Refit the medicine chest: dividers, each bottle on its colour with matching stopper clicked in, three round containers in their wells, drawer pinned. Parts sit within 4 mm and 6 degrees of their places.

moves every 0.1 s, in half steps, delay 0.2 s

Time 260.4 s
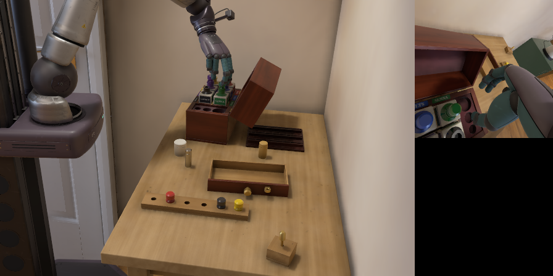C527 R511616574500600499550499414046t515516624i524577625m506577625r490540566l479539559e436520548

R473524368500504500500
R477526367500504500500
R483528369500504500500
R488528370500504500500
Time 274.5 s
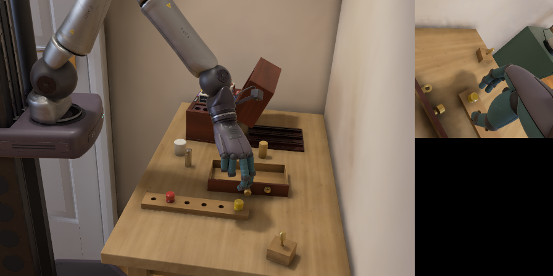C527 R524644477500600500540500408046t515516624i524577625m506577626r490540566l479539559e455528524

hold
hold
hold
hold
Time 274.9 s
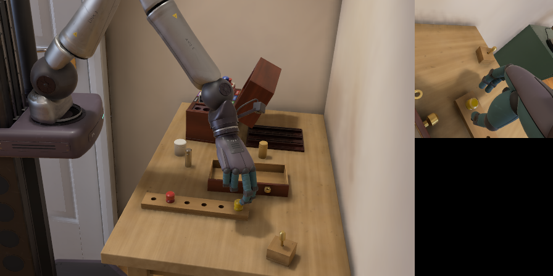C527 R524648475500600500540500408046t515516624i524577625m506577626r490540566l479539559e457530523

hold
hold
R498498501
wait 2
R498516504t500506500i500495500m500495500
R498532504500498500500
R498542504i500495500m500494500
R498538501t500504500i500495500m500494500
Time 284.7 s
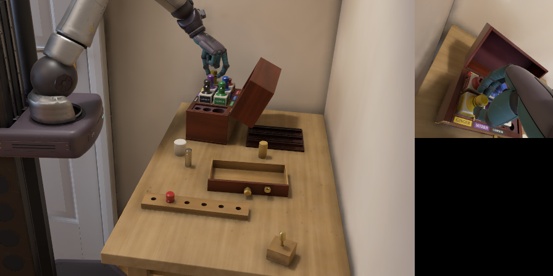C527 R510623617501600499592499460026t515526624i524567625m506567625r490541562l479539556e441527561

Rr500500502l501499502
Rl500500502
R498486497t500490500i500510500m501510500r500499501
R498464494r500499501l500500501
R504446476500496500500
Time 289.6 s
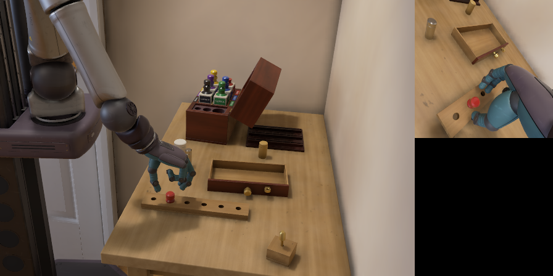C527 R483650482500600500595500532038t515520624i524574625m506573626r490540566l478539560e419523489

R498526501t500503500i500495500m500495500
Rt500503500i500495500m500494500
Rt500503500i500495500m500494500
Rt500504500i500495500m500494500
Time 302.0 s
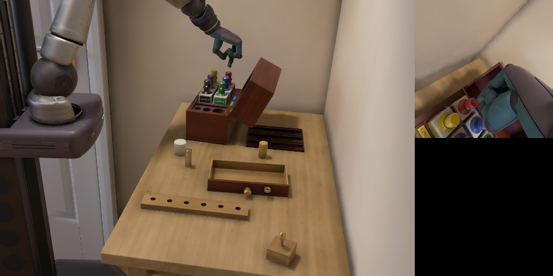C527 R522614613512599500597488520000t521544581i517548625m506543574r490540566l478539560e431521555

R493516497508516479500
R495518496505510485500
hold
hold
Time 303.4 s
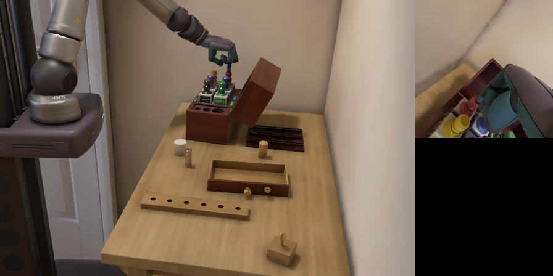C527 R522618613529596502595470507000t521544581i517548625m506543574r490540566l478539560e425523565

R496522498
R498526497i500499500
R499530498
R499536498i500498499
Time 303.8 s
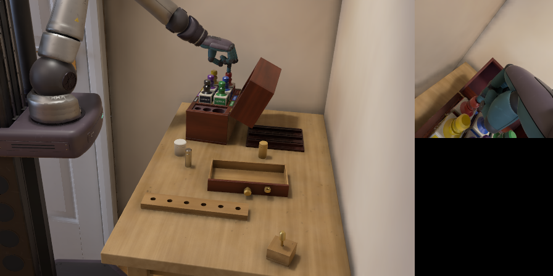C527 R521619613530595503595469506000t521544581i517549625m506543574r490540566l478539560e425523566

R499540498
R499544498i500501500
R499548498i500499500
R498552497
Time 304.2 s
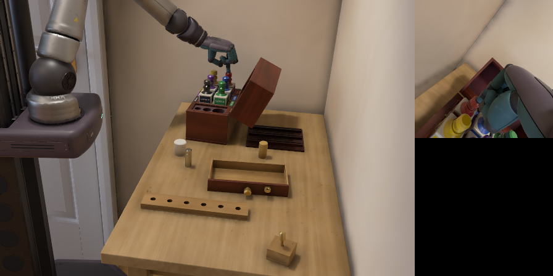C527 R522619613532595503595468506000t521544581i517547624m506543574r490540566l478539560e425523567

R504502500500500500500
Ri500499500
Ri500499500
hold
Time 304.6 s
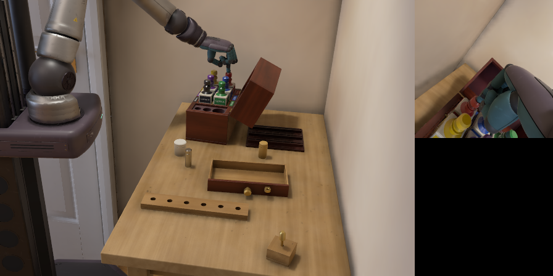C527 R522619613532595504594468506000t521544581i517546624m506543574r490540566l478539560e424523566

Ri500502501
Ri500503501
R496498498
R493486500i499503501
R481480503i499503501
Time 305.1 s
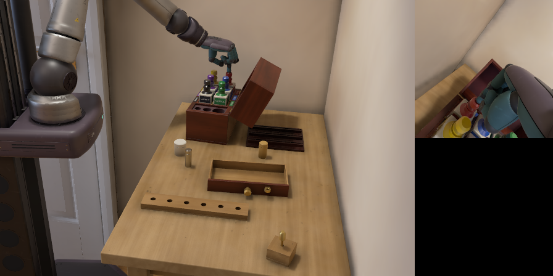C527 R522619614532595504595468506000t521544581i518546624m506543574r490540566l478539560e424523566

R458484508i499501500
R440494510
R436500512i500499500
R449502509
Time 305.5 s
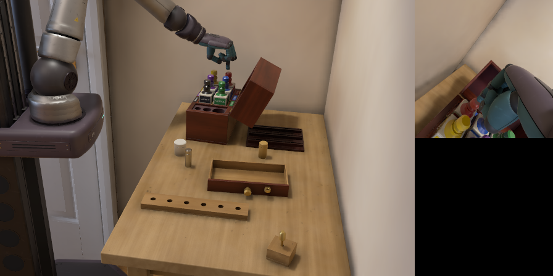C527 R518617615532595503595468506000t521544581i517548625m506543574r490540566l478539560e421521564

R470502505
hold
hold
hold
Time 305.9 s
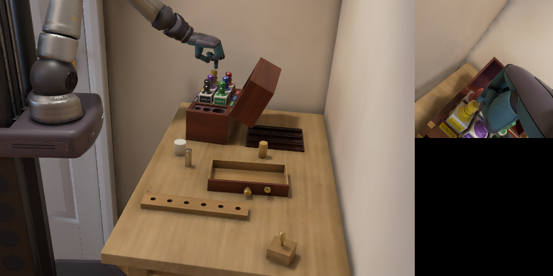C527 R510617616532595503595468506000t521544581i517548625m506543574r490540566l478539560e419520563

hold
R496500498498500504500
R493504497497498507500
R495508496
R496510498
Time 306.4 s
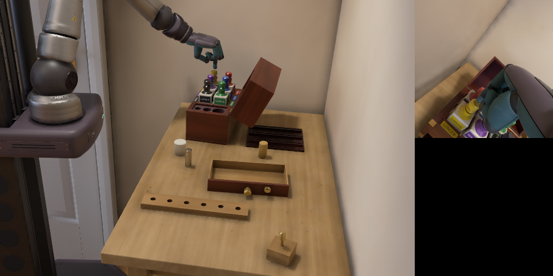C527 R510617616531595503595469506000t521544581i517548624m506543574r490540566l478539560e419520562

R498512497
R498512497
R498516497
R498522497
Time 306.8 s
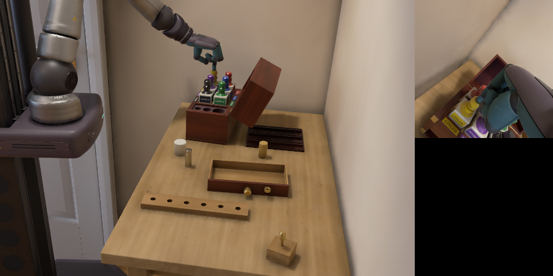C527 R509618616529596502595471507000t521544581i517548625m506543574r490540566l478539560e419520563

R498524497
R498530497
R499534498
R499538498
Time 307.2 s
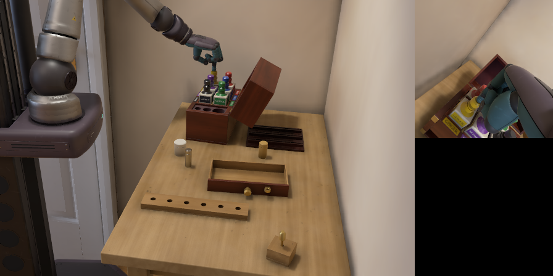C527 R509619616530595503595470507000t521544581i517548625m506543574r490540566l478539560e419521564

R501544497
R501548497
R503502501500500500500
R502502499498500504500i500499500
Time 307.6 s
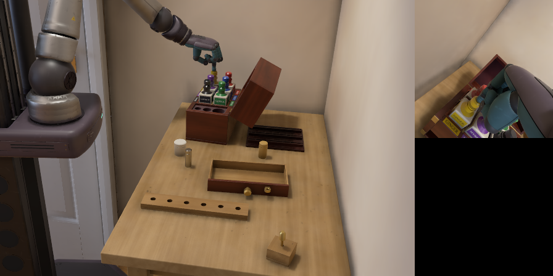C527 R509619616531595504595469506000t521544581i517548625m506543574r490540566l478539560e419521564

hold
Ri500499500
hold
hold
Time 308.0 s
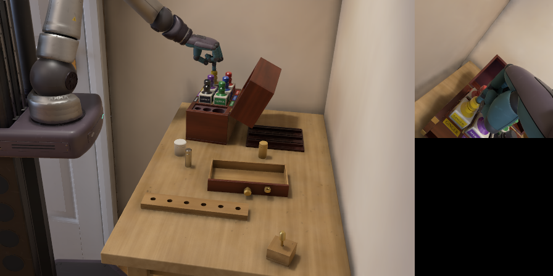C527 R510619616530595503595470506000t521544581i517547624m506543574r490540566l478539560e419521563

R497490492497500502500
R495480484
R492480465
R486490445i500501500
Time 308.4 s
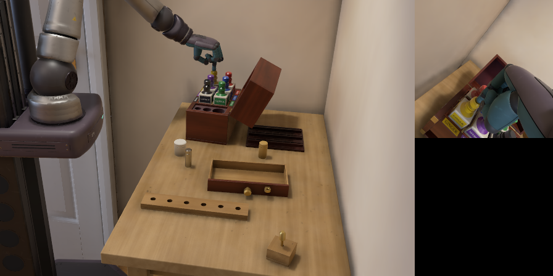C527 R509618616529596502595471507000t521544581i517547624m506543574r490540566l478539560e419520562

R485498439
R483502444
R489502464i500499500
R494500480i500498500
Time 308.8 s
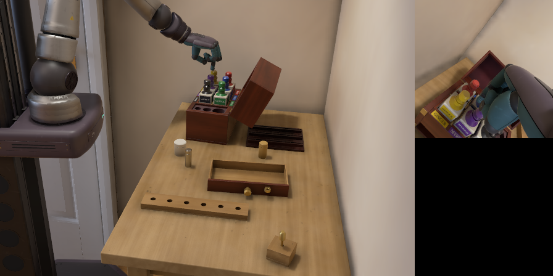C527 R507616608529596502595471507000t521544581i517548624m506543574r490540566l478539560e416517555

Ri500499500
Ri500501500
R499500498
hold
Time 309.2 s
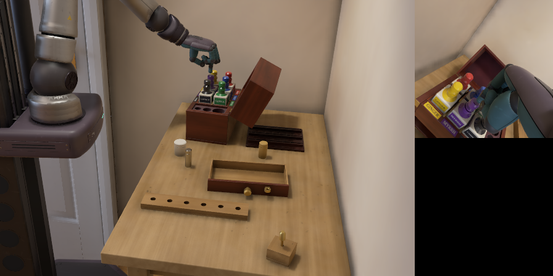C527 R506617604529596502595471507000t521544581i517547624m506543574r490540566l478539560e416517554

R499502498
R499506498i500502501
R499508498
R499512498
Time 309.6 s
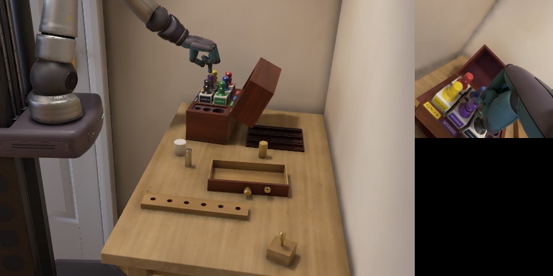C527 R507617604529596502595471507000t521544581i518546624m506543574r490540566l478539560e416517555

R499512498
R499514498
R498516497
R498520497i499500500
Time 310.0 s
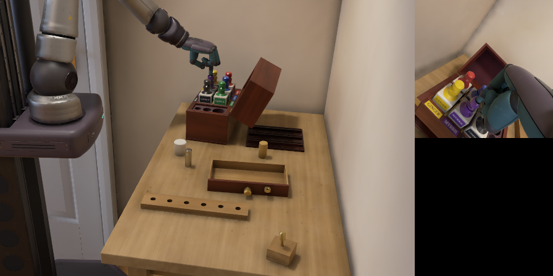C527 R507618604529596502595471507000t521544581i518548625m506543574r490540566l478539560e417517556

R498524497
R498528497499500503500
R498532497
R500538496
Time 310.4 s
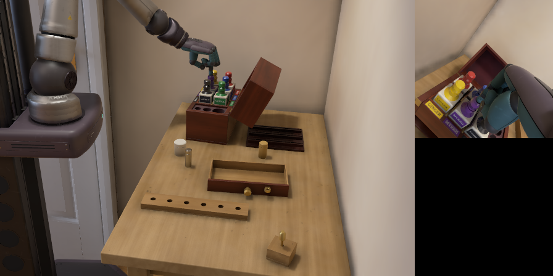C527 R507619605530595503595470507000t521544581i517548625m506543574r490540566l478539560e417517557

R500542496
R501546497
R504502500498500501500
R503502498498500504500
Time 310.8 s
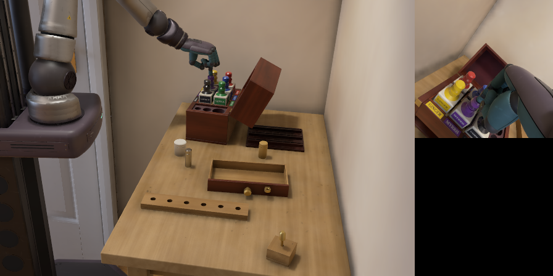C527 R506619605531595504595469506000t521544581i517549625m506543574r490540566l478539560e417518557

R503502498
Ri500499500
hold
hold
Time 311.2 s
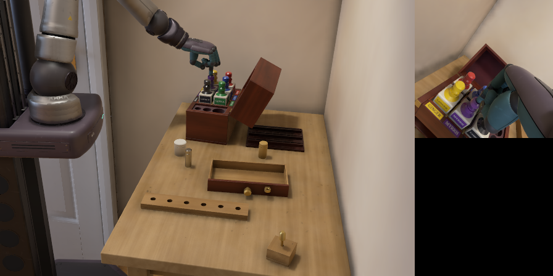C527 R507619605530595503595470506000t521544581i517547624m506543574r490540566l478539560e416517556

R497490492498500501500
R495480484i500501500
R489480464
R485490446
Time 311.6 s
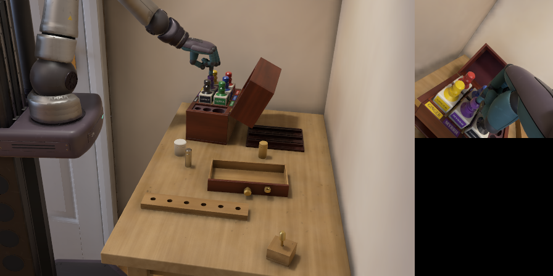C527 R507618604529596502595470506000t521544581i517547624m506543574r490540566l478539560e416517554

R485500439i500499500
R485504443i500498500
R490502461i500499500
Ri500501500
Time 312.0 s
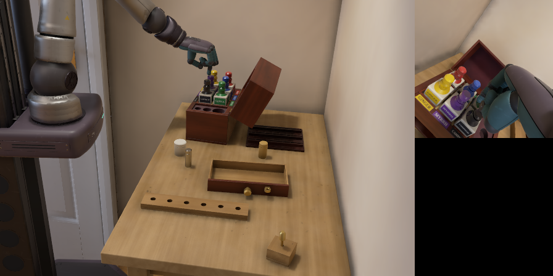C527 R504617596529596502595471507000t521544581i517548624m506543574r490540566l478539560e413515548

hold
hold
R499500498
R499504498i500502501
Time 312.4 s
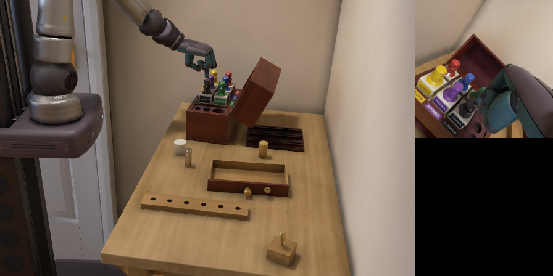C527 R504617592529596502595471506000t521544581i518546624m506543574r490540566l478539560e413514546

R501506497498500501500
R500510496
R499512498
R498514497
R497514499
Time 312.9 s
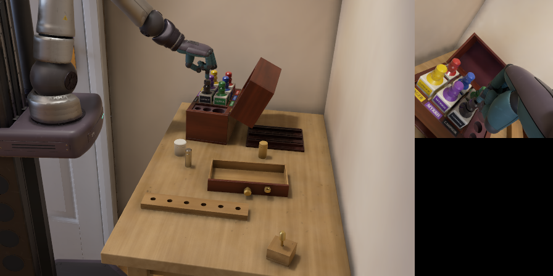C527 R504618592529596502595471507000t521544581i518548625m506543574r490540566l478539560e414515548

R496518498
R498522497i499499500
R498526497
R499530498499500503500
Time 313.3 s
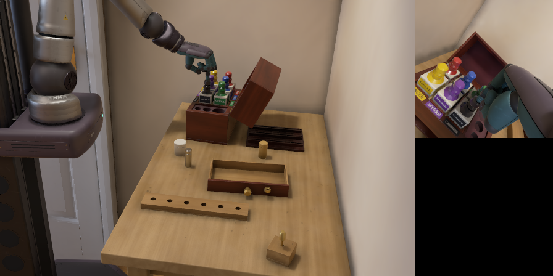C527 R504619592530595502595470506000t521544581i518548625m506543574r490540566l478539560e414515549

R500536496
R501540497
R501546497i500499500
R502502499498500504500i500499500
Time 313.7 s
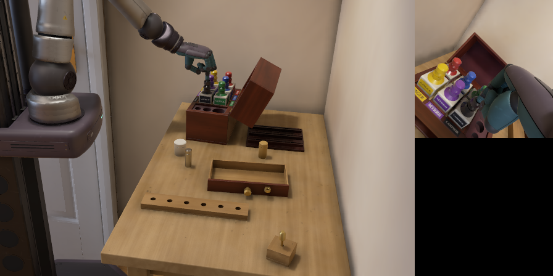C527 R504619593531595503595469506000t521544581i517548625m506543574r490540566l478539560e414515549

Ri500499500
hold
hold
R499502498
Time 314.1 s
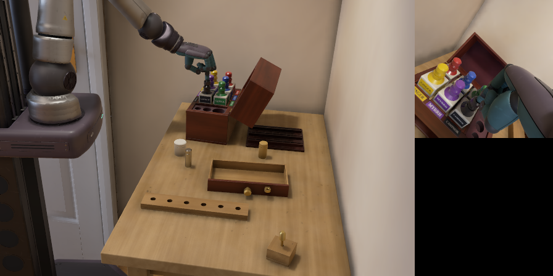C527 R504619593530595502595470506000t521544581i517547624m506543574r490540566l478539560e414515548

hold
R500496496
R504482495499500503500
R518478491i499501500
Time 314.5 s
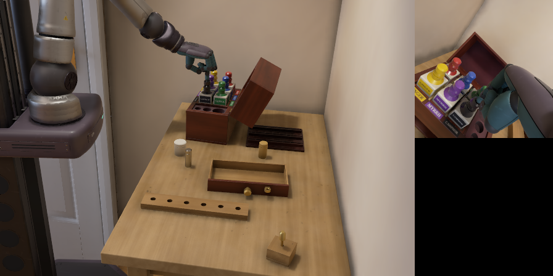C527 R504619592530595502595470506000t521544581i517547624m506543574r490540566l478539560e414515548

R541484486i500501500
R555496482
R556502481
R544502484
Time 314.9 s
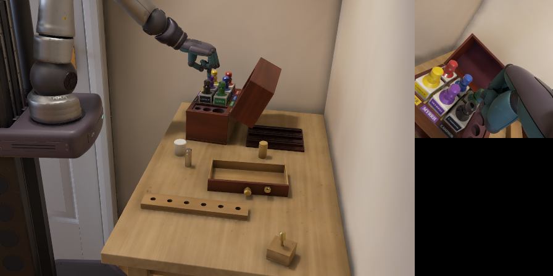C527 R508616591528596502596472506000t521544581i518546624m506543574r490540566l478539560e415515548

hold
hold
R501498497
hold
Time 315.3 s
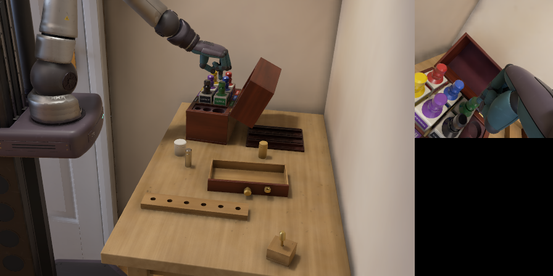C527 R515617589528596502596472506000t521544581i518545624m506543574r490540566l478539560e418516550

hold
R499502498
R497504499501500497500
R497508499
R497512499
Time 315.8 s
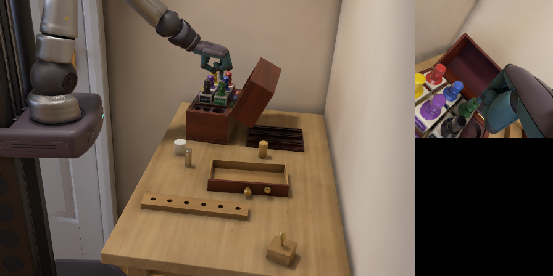C527 R515617589529596502596471506000t521544581i518545624m506543574r490540566l478539560e418516551

R499512498
R498512497
R498514497
R498518497
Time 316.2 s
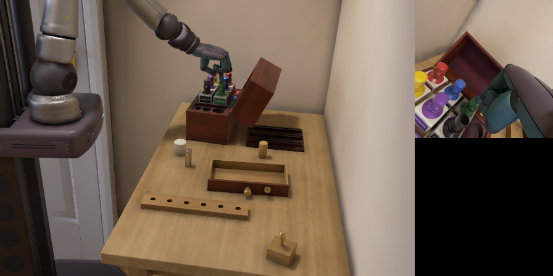C527 R515619589530595502595470506000t521544581i518545624m506543574r490540566l478539560e418516552

R498522497
R498526497
R499532498i499505502
R499536498i499506502
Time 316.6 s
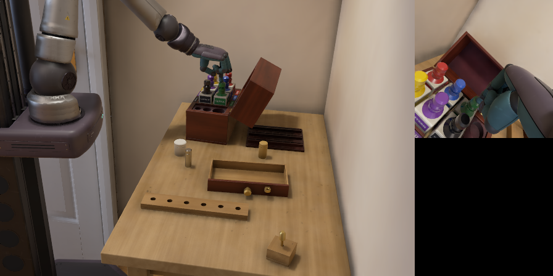C527 R515619589531595503595469506000t521544581i518545624m506543574r490540566l478539560e419517553

R498540497i499504501
R501546497i499504501
R504502500500500500500
R502502499498500504500
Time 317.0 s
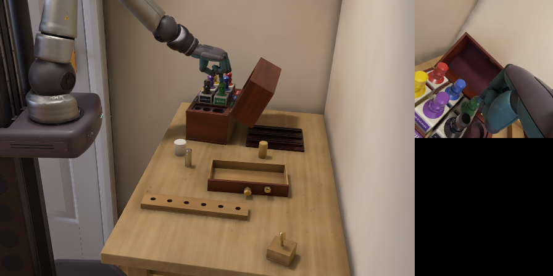C527 R515619589532595504594468506000t521544581i518546624m506543574r490540566l478539560e419517553

hold
hold
hold
Ri499505501
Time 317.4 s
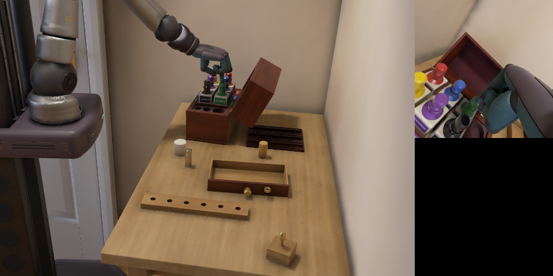C527 R516619589531595503595469506000t521544581i517546624m506543574r490540566l478539560e419517552

R499502498498498501500
R498494501497498502500
R499482506i499506502
R506480525
R512486545i500502501
